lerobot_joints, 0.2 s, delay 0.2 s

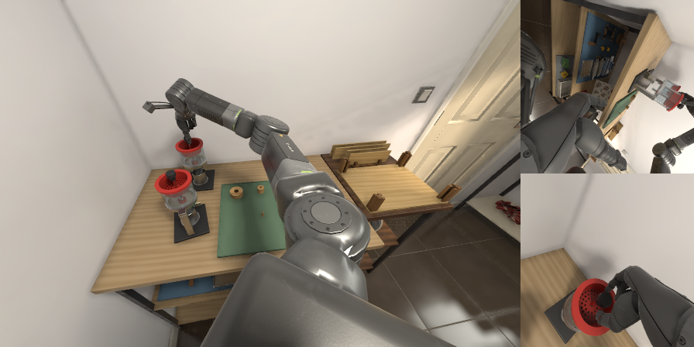R joints 82 55 -63 65 53 -77 39, 597 -516 1120, -1 0 -100, 83 -55 -1, 24, tips 14 20 124, 16 73 125, 6 44 71, -9 40 61, -22 39 55. L joints -18 29 -13 115 100 -59 78, 257 46 950, -4 -91 41, -30 41 86, 96, tips 15 12 123, 21 -106 124, 4 -106 125, -13 -107 122, -28 -104 102. Torso joints 379. Base. Head -63 41. Camera 29 -77 1480, 35 -68 -65, -89 -46 0
{"right_j1.pos": 81.6, "right_j2.pos": 55.3, "right_j3.pos": -63.3, "right_j4.pos": 64.7, "right_j5.pos": 53.2, "right_j6.pos": -77.3, "right_j7.pos": 39.3, "right_grip.pos": 25, "right_thumb_x.pos": 14.3, "right_thumb_y.pos": 19.6, "right_thumb_z.pos": 123.9, "right_index_x.pos": 15.6, "right_index_y.pos": 72.5, "right_index_z.pos": 125.3, "right_middle_x.pos": 6.5, "right_middle_y.pos": 43.9, "right_middle_z.pos": 70.6, "right_ring_x.pos": -9.3, "right_ring_y.pos": 39.8, "right_ring_z.pos": 61.2, "right_little_x.pos": -21.6, "right_little_y.pos": 39.4, "right_little_z.pos": 55.1, "left_j1.pos": -18.1, "left_j2.pos": 28.7, "left_j3.pos": -13.5, "left_j4.pos": 115.1, "left_j5.pos": 99.8, "left_j6.pos": -59.0, "left_j7.pos": 78.2, "left_grip.pos": 100, "left_thumb_x.pos": 15.0, "left_thumb_y.pos": 12.0, "left_thumb_z.pos": 123.1, "left_index_x.pos": 21.1, "left_index_y.pos": -105.6, "left_index_z.pos": 124.2, "left_middle_x.pos": 4.0, "left_middle_y.pos": -106.2, "left_middle_z.pos": 125.3, "left_ring_x.pos": -12.6, "left_ring_y.pos": -106.9, "left_ring_z.pos": 121.5, "left_little_x.pos": -28.1, "left_little_y.pos": -104.4, "left_little_z.pos": 102.2, "t1.pos": 379.3, "forward.pos": 0.0, "left.pos": 0.0, "turn_left.pos": 0.0, "pan.pos": -62.9, "tilt.pos": 40.5}

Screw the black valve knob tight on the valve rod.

{"right_j1.pos": 81.6, "right_j2.pos": 54.1, "right_j3.pos": -56.1, "right_j4.pos": 47.8, "right_j5.pos": 82.1, "right_j6.pos": -71.9, "right_j7.pos": -23.9, "right_grip.pos": 18, "right_thumb_x.pos": 14.5, "right_thumb_y.pos": 24.0, "right_thumb_z.pos": 123.9, "right_index_x.pos": 14.6, "right_index_y.pos": 68.6, "right_index_z.pos": 125.3, "right_middle_x.pos": 6.5, "right_middle_y.pos": 43.5, "right_middle_z.pos": 73.9, "right_ring_x.pos": -10.3, "right_ring_y.pos": 39.8, "right_ring_z.pos": 66.2, "right_little_x.pos": -21.6, "right_little_y.pos": 39.4, "right_little_z.pos": 60.1, "left_j1.pos": -18.1, "left_j2.pos": 28.7, "left_j3.pos": -13.4, "left_j4.pos": 115.0, "left_j5.pos": 99.9, "left_j6.pos": -59.0, "left_j7.pos": 78.1, "left_grip.pos": 100, "left_thumb_x.pos": 15.0, "left_thumb_y.pos": 11.9, "left_thumb_z.pos": 123.1, "left_index_x.pos": 21.1, "left_index_y.pos": -105.6, "left_index_z.pos": 124.2, "left_middle_x.pos": 4.0, "left_middle_y.pos": -106.2, "left_middle_z.pos": 125.3, "left_ring_x.pos": -12.6, "left_ring_y.pos": -106.9, "left_ring_z.pos": 121.5, "left_little_x.pos": -28.2, "left_little_y.pos": -104.3, "left_little_z.pos": 102.2, "t1.pos": 379.4, "forward.pos": 0.1, "left.pos": 0.0, "turn_left.pos": 0.0, "pan.pos": -62.8, "tilt.pos": 40.5}
